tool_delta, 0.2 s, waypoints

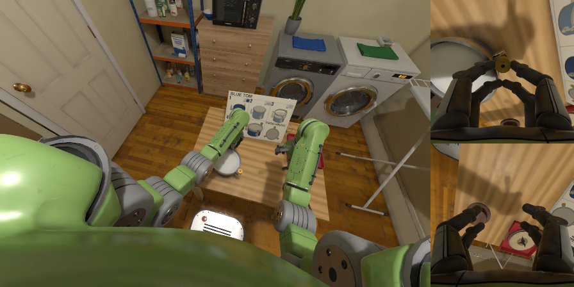R 347 671 299, 0 100 0, -16 0 99, 70, tips 18 -43 146, 18 43 147, -18 43 147, -18 -43 146. L 109 759 438, 0 100 0, 67 0 74, 22, tips 19 20 147, 18 -19 147, -18 -6 143, -18 7 142. Base. Camera 1631, 0 86 51, 100 0 0

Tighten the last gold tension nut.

R501500501500499500501t500499500i500500500m500500500r500501500 L503509501500499443508t500505500i500495499m500491501r500508501 B500500500
